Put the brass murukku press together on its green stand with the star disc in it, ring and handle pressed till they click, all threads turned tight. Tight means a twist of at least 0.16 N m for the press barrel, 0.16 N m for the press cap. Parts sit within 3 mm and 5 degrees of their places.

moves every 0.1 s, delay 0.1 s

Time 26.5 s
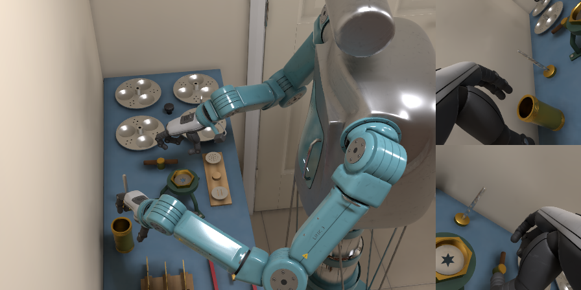C546 R470813548483599498402484511035t516512611i515581612m506543574e547798593 L444810485471596506550520416072t515497624i523410626m506409625e533784429

R490495550505483509500e515480560 L488500515t500496500i501500500
R490495550507483507500e512474557 L495500506500501498500t500499500i501501500
R488494549508484505500 Li500501500
R488495549507486504500 Lt500501500
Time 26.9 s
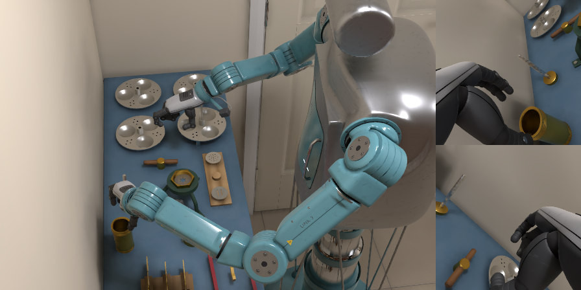C546 R466811569472596501405473485035t516512611i515581612m506543574e554790618 L440810490477597505548516414066t515493624i524412626m506412625e524780437

R489495548506489503500
R490496546505491503500
R491496539503494503500
R493497529502496502500 L500500500
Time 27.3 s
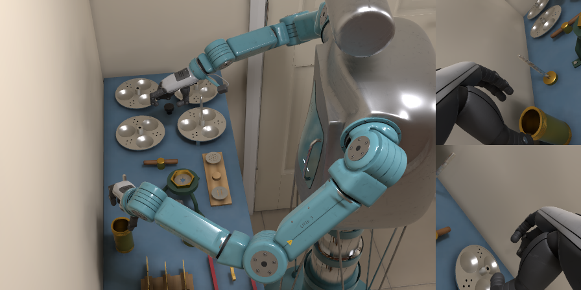C546 R461809589467594504410470468035t516512611i515581612m506543574e557776635 L440810490477597506548516414066t515494624i524412626m506412625e524780437

R496498517501498501500
hold
hold
hold
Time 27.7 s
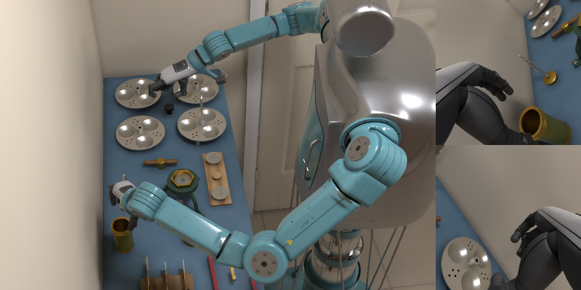C546 R460808595466594505411469465035t516512611i515581612m506543574e559771640 L440810490477597506548516414066t515494624i524412626m506412625e524780437

hold
hold
hold
L499500499
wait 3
L496508501499500494500
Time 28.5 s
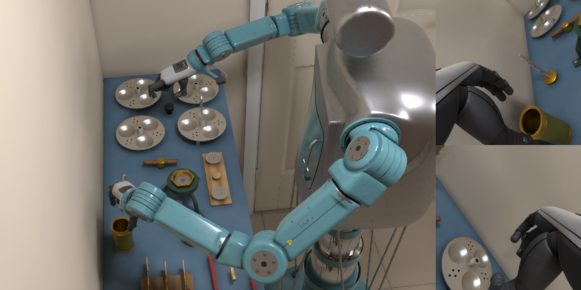C546 R460808595466594505411469465035t516512611i515581612m506543574e559771640 L440810490477597506548516414066t515494624i524412626m506412625e524780437

L491515502497500487500
L489519503496500484500
L491520502496500486500
L496520501498500491500
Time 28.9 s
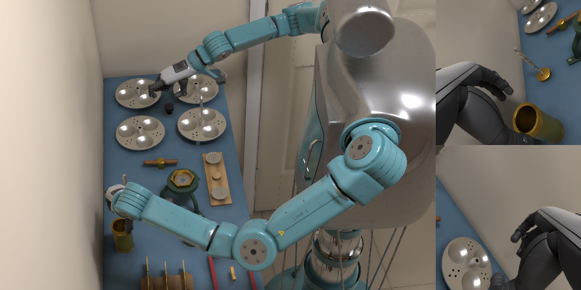C546 R460808595466594505411469465035t516512611i515581612m506543574e559771640 L437816490492600502549506413066t515494624i524412626m506412625e517775443

R500500500 L499518500
L500512500
hold
hold
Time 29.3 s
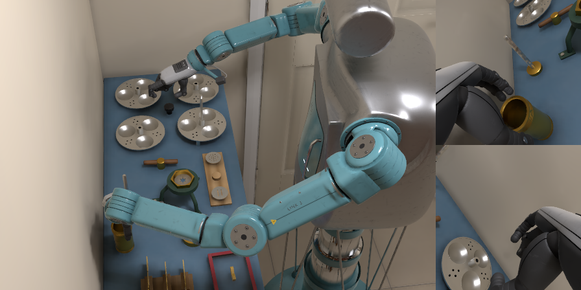C546 R459808595466594505411469465035t516512611i515581612m506543574e559771640 L437823491500600500549500413066t515494624i524412626m506412625e514772448

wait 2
Lt500495500i500504500m500505500
hold
Li500504500m500505500
Lt500496500i500504500m500505500
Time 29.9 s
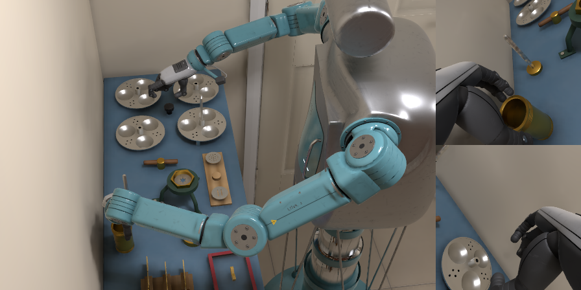C546 R459808595466594505411469465035t516512611i515581612m506543574e559771640 L437823491500600500550500413060t515491624i523415626m506416625e514772448

Lt500496500i500504500m500505500
Lt500496500i500505500m500505500
Lt500496500i500505500m500505500
Lt500496500i500505500m500505500
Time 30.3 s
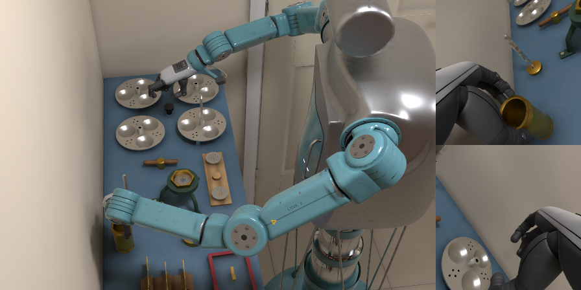C546 R459808595466594505411469465035t516512611i515581612m506543574e559771640 L437823491500600500550500413051t515487624i523420626m506421625e514772448

Lt500501500i500505500m500502500
Lt499500500i500501500
Lt500493499i500503499m500504499
Lt501485498i500505499m500506498
Lt501481497i499508499m500508498
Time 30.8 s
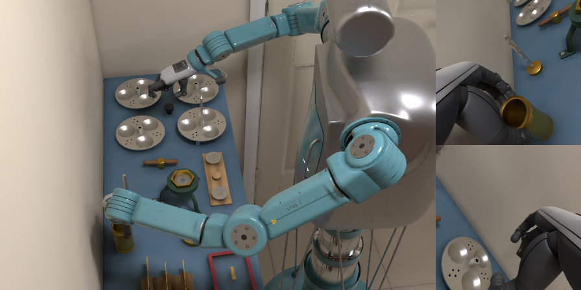C546 R459808595466594505411469465035t516512611i515581612m506543574e559771640 L436823491500600500550500413048t515486624i524423626m506424626e514772448

Li499508499m500508498
L500496500t501482497i499509499m500510498
L499488500
L501475502500498500500
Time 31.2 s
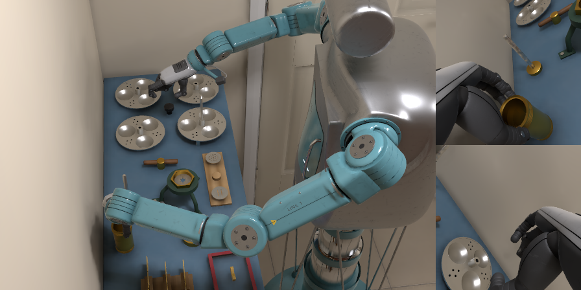C546 R459808595466594505411469465035t516512611i515581612m506543574e559771640 L437823491500600500550500413045t515484624i524424625m506424625e514772448

L504463505500496500500
L511458512500492500500
L518459520500487500500
L526468529500482500500
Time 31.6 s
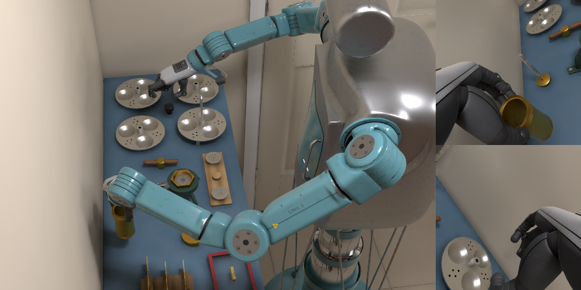C546 R459808595466594505411469465035t516512611i515581612m506543574e559771640 L439808494500600500557500418045t515484624i524424626m506425626e515772444

L531478535500479500500
L534484538500477500500
L535487539501477500500e506510512
L536489539501478500500e499501510
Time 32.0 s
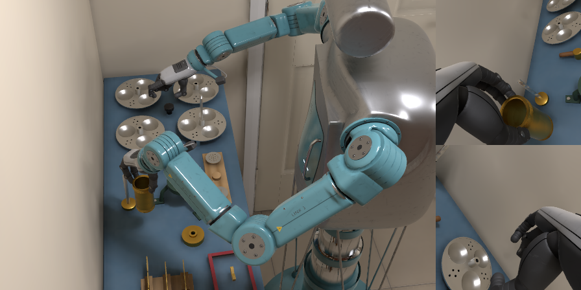C546 R459808595466594505411469465035t516512611i515581612m506543574e559771640 L453799508500600499579500439045t515484624i524424626m506425626e519778446

L536491539500482500500e497500516
L534492538500485500500e496500522
L531494535501488499500e495498522
L524499527501491499500e498499519
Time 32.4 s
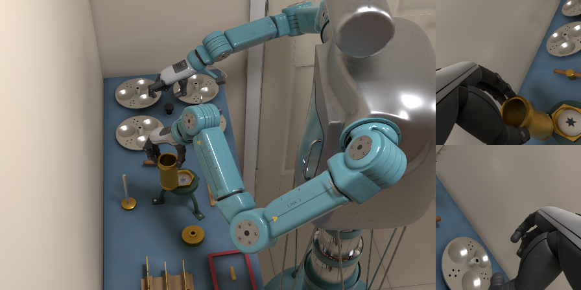C546 R459808595466594505411469465035t516512611i515581612m506543574e559771640 L468796524499600499592500461045t515484624i524424626m506425626e519779453

L516505517500493499500e502503514
L509506509500495500500
hold
hold
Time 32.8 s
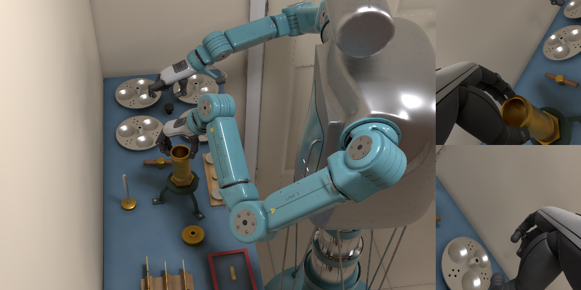C546 R459808595466594505411469465035t516512611i515581612m506543574e559771640 L474797530500600500595500469045t515484624i524424626m506425626e519780459

hold
L501502500
L501506501499500501500
L501507501
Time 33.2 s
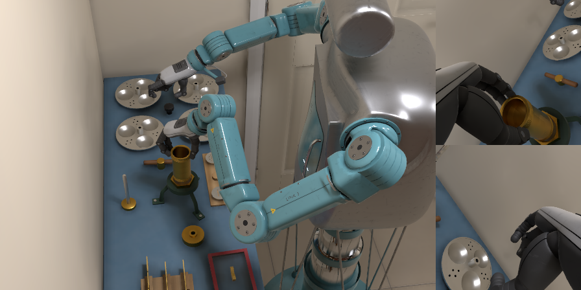C546 R459808595466594505411469465035t516512611i515581612m506543574e559771640 L474798530500600500595500469045t515484624i524424626m506425626e519780459

L501506500
L500506499
L500505499
L500503500
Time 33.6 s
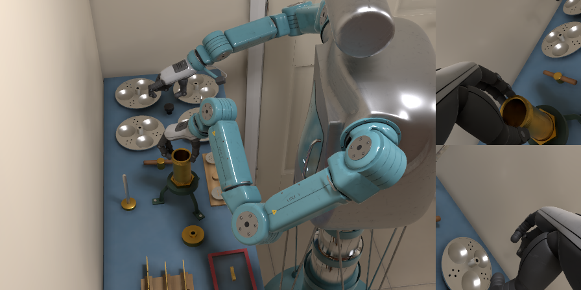C546 R459808595466594505411469465035t516512611i515581612m506543574e559771640 L474801530499600499595501469045t515484624i524424626m506425626e520781459

hold
Lt503482497m500509497
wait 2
L501501501500508500500
L501501501500518500500
L501501501500535499500
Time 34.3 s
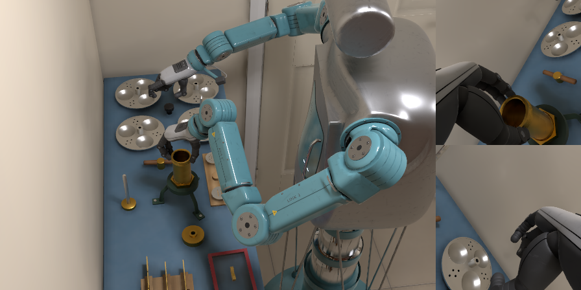C546 R459808595466594505411469465035t516512611i515581612m506543574e559771640 L474801530499600499594501466045t516484624i524424626m506425625e520781458

L501501501500549499500
L501501500500556500500
L501501500500558500500
L501501500500558499500
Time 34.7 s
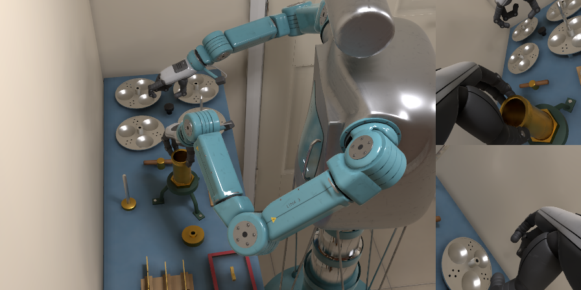C546 R459808595466594505411469465035t516512611i515581612m506543574e559771640 L474802530498600499556500417045t516484624i524424626m506425625e517776448

L500501500500557499500
L500500500500557499500
L501500500500556499500
L501500499501549500500
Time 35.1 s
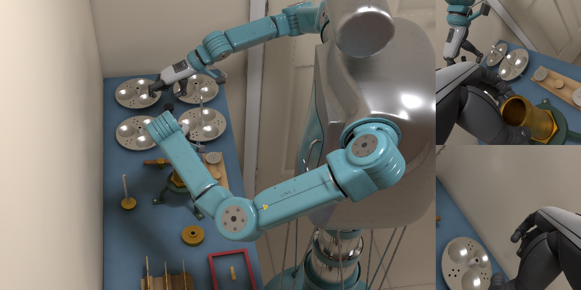C546 R459808595466594505411469465035t516512611i515581612m506543574e559771640 L474802530499600500477500403045t517484624i524424626m506425625e509766453

L500499499501538500500
L500499499500521500500t500482497i499509498
hold
L500499499500501501500
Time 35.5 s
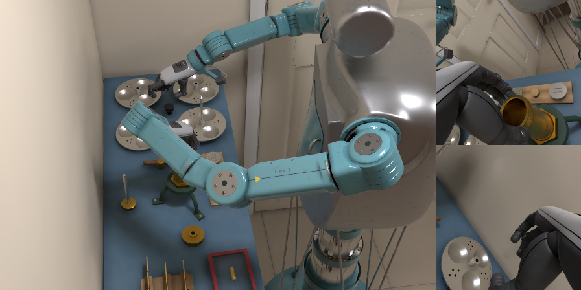C546 R459808595466594505411469465035t516512611i515581612m506543574e559771640 L474802531500600502430501429045t517484624i524424626m506425625e506757467

hold
hold
L500500499t500491499i499505499m500505499
L500500501t501500500i500500501m500501500
L500500509499499499500t500501500i500499500m500499500
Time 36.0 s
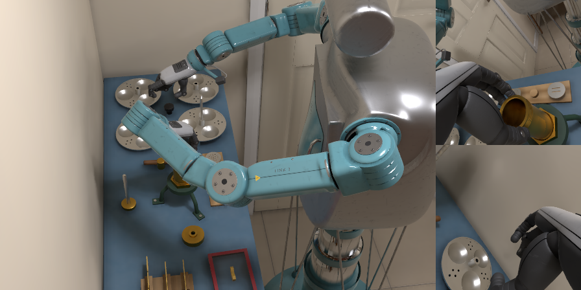C546 R459808595466594505411469465035t516512611i515581612m506543574e559771640 L474802530499600502429500429045t516484624i524424625m506425625e506757467

L500500519498497499500t500501500i500498500m500498500e498488516
L501500527499495500500t499500500i500497500m500497500e498487517
L503500529500494500500t499498500i500497500m500496500e499489517
L510500526500494500500i500496500m500496500e500495508
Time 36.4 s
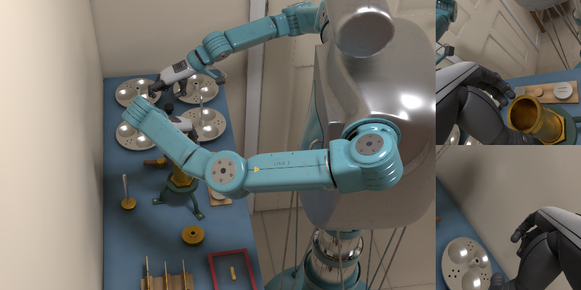C546 R459808595466594505411469465035t516512611i515581612m506543574e559771640 L474802536500600500432499426056t515494624i524422625m506423625e505754472

L517500520500494500500t503494500e500501494
L523500509501493500500t506494500e497505478
L524501498501493500500t508495500e497505468
L521501487500493499500t509498500e499506464
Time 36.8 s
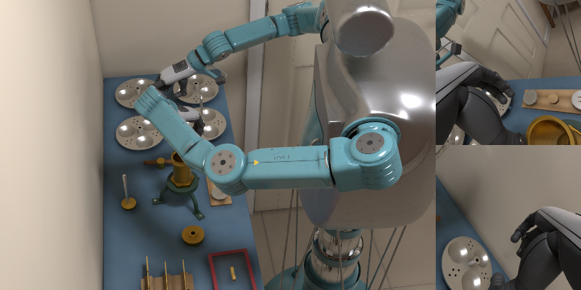C546 R459808595466594505411469465035t516512611i515581612m506543574e559771640 L479802545499600500438499421055t510489624i524418625m506419625e505753471

L515502479500493499500t509503501e500507464
L504502475500492499500t507507501
L493502475500492500500t504510501
L482502480500493500500t500510501
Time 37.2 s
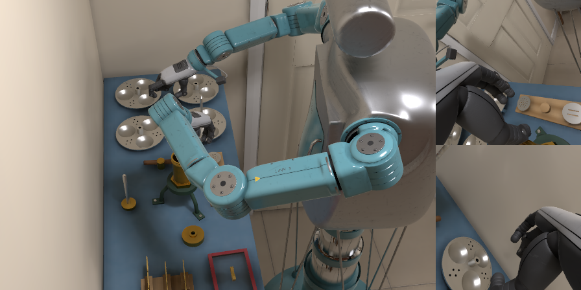C546 R460808595466594505411469465035t516512611i515581612m506543574e559771640 L486802538500600500446500416048t520482624i524418625m506419625e504755458

L476501488500494500500t497510500
L473501500500494500500t495507500
L474501510500494500500t493504500
L480500519500494500500t492500500
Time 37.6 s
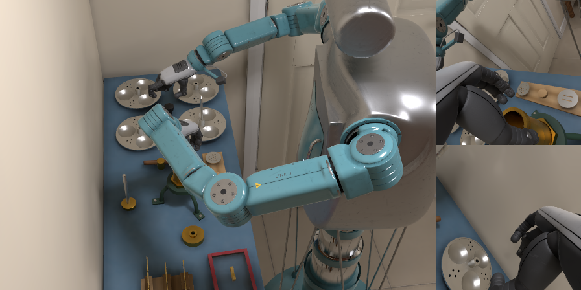C546 R459808595466594505411469465035t516512611i515581612m506543574e559771640 L477802533500600499455499411061t523495624i524418625m506419625e504754455

L488500525501494500500t492496500
L499500527501494500500t494492500
L509500525500493501500t497490500
L518500517500493501500t501490500e501502495
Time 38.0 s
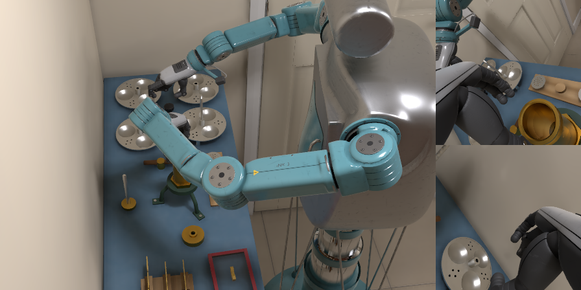C546 R459808595466594505411469465035t516512611i515581612m506543574e559771640 L471802541500600500463500407065t512498624i524418625m506419625e504753465

L524500508500493500500t505491500e501503484
L525501496500493500500t508494500
L522502486500493500500t510500501
L512502478501493500500t509504501
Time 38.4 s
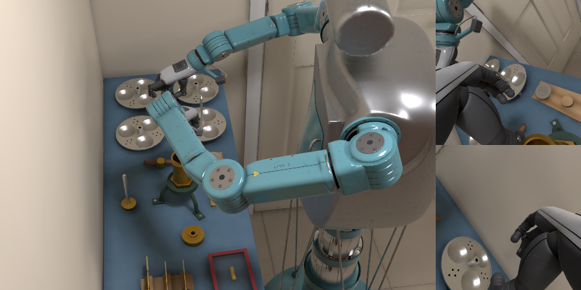C546 R459808595466594505411469465035t516512611i515581612m506543574e559771640 L479802545499600499472499404049t510483623i524418625m506419625e504754461

L502502474500493499500t507508501
L490502475500493499500t503511501
L481502480500494500500t499512501
L474502489500494500500t495510500
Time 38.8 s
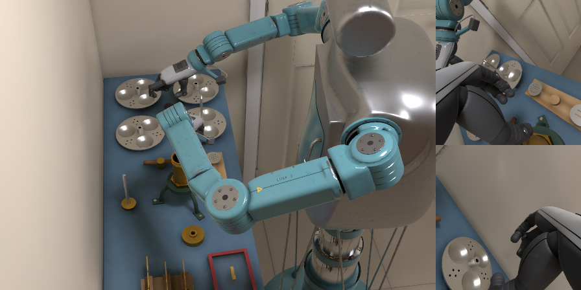C546 R460808595466594505411469465035t516512611i515581612m506543574e559771640 L481802536500600499481499402051t523484624i524418625m506419625e505756450

L471501499500494500500t493506500
L474501511500494500500t491501500
L480500520501494500500t492496500
L491499525501494501500t493493500
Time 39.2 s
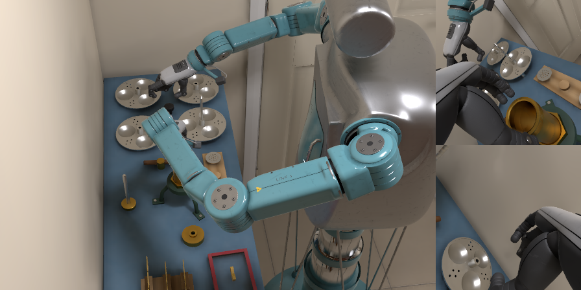C546 R459808595466594505411469465035t516512611i515581612m506543574e559771640 L471803535500600499490499401065t520499624i524418625m506419625e504755452

L501500527500493501500t497491500
L512500523500493500500t501491500e499498508
L520500516501493500500t505492501e500499497
L525500505501494500500t508495501
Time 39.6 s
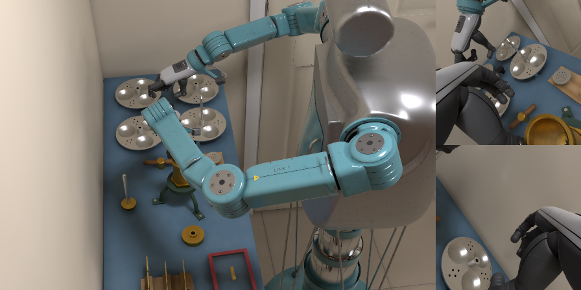C546 R459808595466594505411469465035t516512611i515581612m506543574e559771640 L469803543500600499498499400060t508494623i524418625m506419625e504754460

L526501494500493500500t510500501
L520501484500493499500t510504501
L512502476500493499500t509509501
L499502473500493500500t504511500e506506474
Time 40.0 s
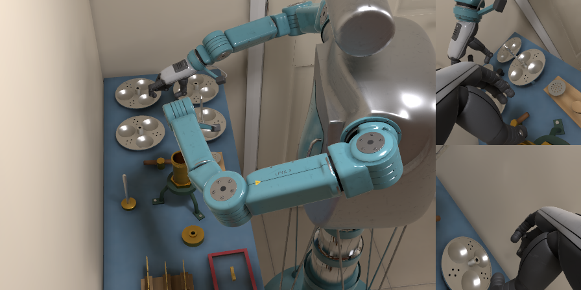C546 R460808595466594505411469465035t516512611i515581612m506543574e559771640 L479802544500600500508500400047t516480624i524418625m506419625e504754453

L490502474500493500500t500512500
L486502476500495500500t496511500
L485502476499496500500t492514500
L490500485t491507500
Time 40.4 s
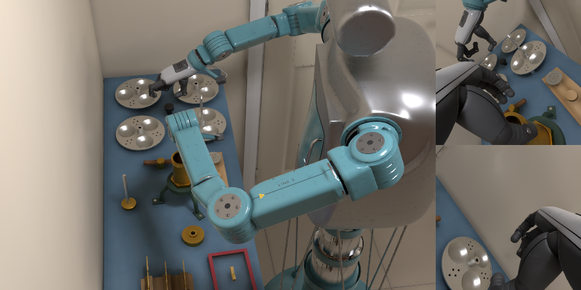C546 R460808595466594505411469465035t516512611i515581612m506543574e559771640 L477803534500600500517500402056t525490624i524418625m506419625e506756444

Lt494499500m500499500
Lt497495500
Lt499493500
hold
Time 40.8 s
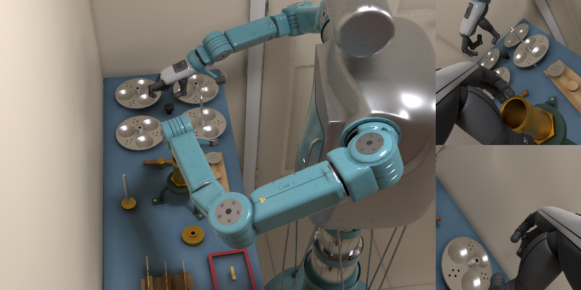C546 R459808595466594505411469465035t516512611i515581612m506543574e559771640 L474803530500600499519499402060t515494624i524418625m506418625e507756441

Lt500495500i500505500m500505500
Lt499494500
L500500500500501500500i500505500m500505500
L500500500500503500500t500495500i500505500m500505500
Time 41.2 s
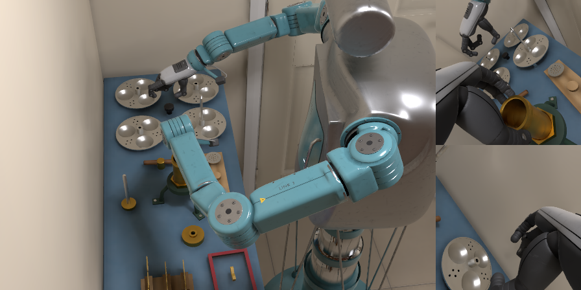C546 R459808595466594505411469465035t516512611i515581612m506543574e559771640 L474803530500600499519499402051t516487624i524421625m506421625e507756441

L500500500500508500500t500501500i500501500m500505500
L500500500500515500500t500496500i500502500m500502500
L500501500500527500500t500487499i499506499m500505498
L501501500500540500500t500478496i499510498m500508497
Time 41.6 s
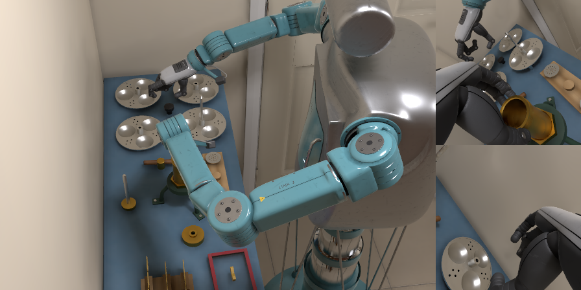C546 R459808595466594505411469465035t516512611i515581612m506543574e559771640 L474803530500600500507500400048t516486624i524423626m506424626e506755443

L501500500500549500500t500477496i499511498m500510497
L501500500500553500500t498477495i500514497m501511497
L502500500500549500500
L502500500500539500500t492479496i499514498e497482548
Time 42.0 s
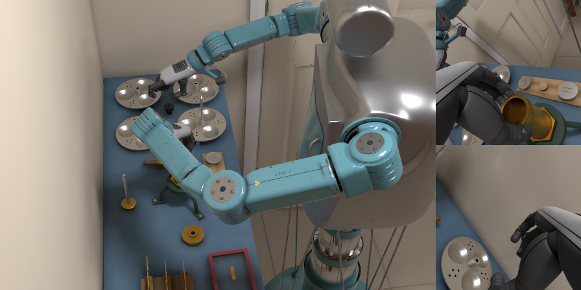C546 R459808595466594505411469465035t516512611i515581612m506543574e559771640 L474803530500600500446500416044t521483624i523423625m505425625e504753458

L500499500500525500500t489479495i499512498
L498499500500512501500t486478495
L498500501500505501500
Lt483479495
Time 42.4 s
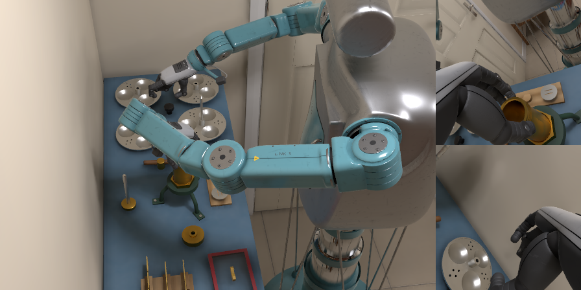C546 R460808595466594505411469465035t516512611i515581612m506543574e559771640 L475803530501600500419501441042t526482624i523426625m506425625e503748472

hold
Lt482479495i500509499m501511497
Rt500499503i500502504m500500504
Rt502493509i502510511m499503520
Rt502485512i505518512m499524541
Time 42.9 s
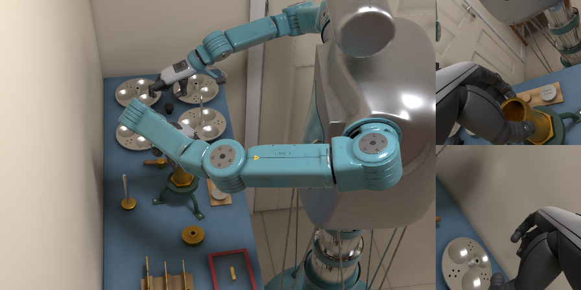C546 R460808595466594505411469465036t516512611i515582613m506543575e559771640 L475803530501600500419501442041t525482624i524426625m506425625e503748472

Rt500480510i505519508m500547545
Rt499484504i506513502m501559531
Rt500491500i505506500m501538511
Rt499496499m501523501
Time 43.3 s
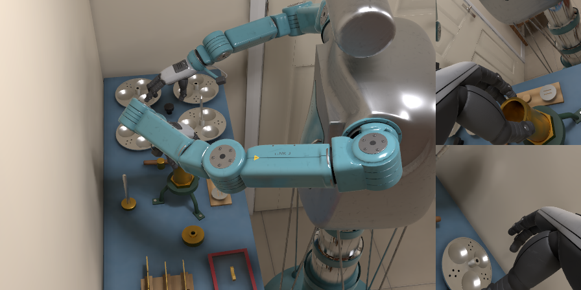C546 R460808595466594505411469465087t517492624i521604624m505584624e559771640 L475803530501600500419501442041t525482624i525426625m506425625e503748472

hold
hold
Rt499499500
Rt499506501i500495501m500498500 Lt485482496i500507499m501509498
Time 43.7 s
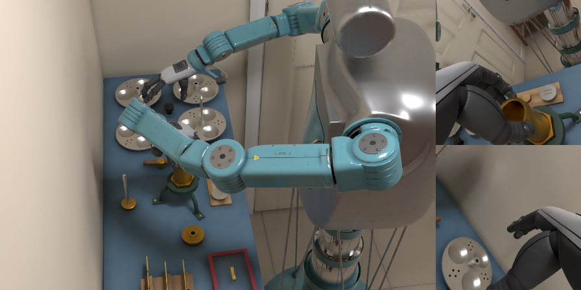C546 R460808595466594505411469465096t516488623i524606624m506606625e559771640 L475803530501600500419501442041t525482624i525426625m506425625e503748472

R498500494500498500500t500513501i500489501m500492500 L497500502t493493499i500503499m501504499
R495500484501496500500t500516501i500485501m500488500 Lt500501500i500499500m500499500e499493502
R491499472502492501500t500513500i500488500m500488500 L497499502
R488497462502488501500t500512500i500488500m500488500 Lt498502500i499498500m500498500
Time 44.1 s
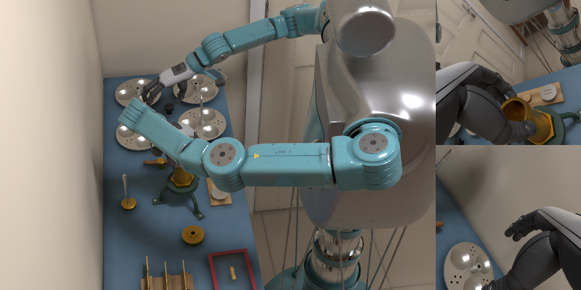C546 R458808590465594504413470462078t515502624i524593626m506597625e557772639 L475803530501600500418501442044t527483624i525425625m506424625e503747472

R487496455503482501500t500514500i500488500m500488500 L498493498500498502500t498502500i499498500m500498500
R487496451504476501500t500514500i500488500m500488500 L499486494500494503500t498504500i499496500m500496500
R488497454505474501500t500512500i500488500m500488500 L499486481502488505500t494508500i499490500m500492500
R489497459505474501500t500510500i500488500m500488500 L500491470504482507500t492506500
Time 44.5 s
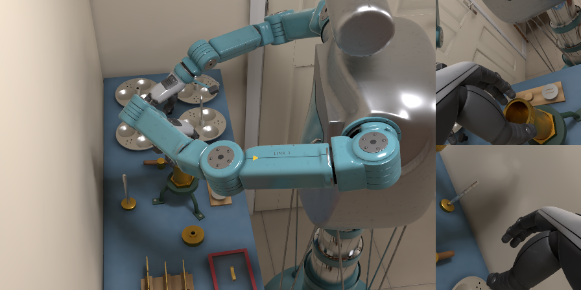C546 R453806571464593499428471437049t515517624i524579625m506583625e546773632 L474799529498600500421498438051t525487624i524421625m506420625e502746468

R489496460506474501500t500508500i500495500m500488500 L502496461505477508500t492504500i500495500
R488496457507471503500t500502500i500494500m500493500 L503501454507472509500e520506416
R488497454508469505500t500502500m500495500 L503505450508467508500t497500500i500501500
R487497451509471507500i500498500m500499500 L503506451509462506500
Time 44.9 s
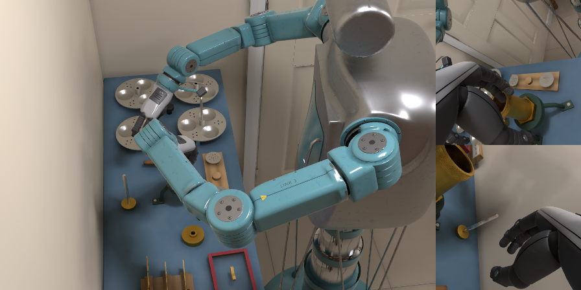C546 R447805554463592493459477412030t515524624i524569626m506570625e531769625 L474798512484599505449496414062t517492624i524414625m506415625e505748437

R487496450508476509500t500499500i500499500 L503506454509459504500t499500500
R488497453507481509500t500501500i500499500m500499500 L503506455509458503500
R490497459505486507500t501505499i500497499m500497499 L502506455508459501500
R492497469504491504500t500501500i500499500m500499500 L502507452508462501500
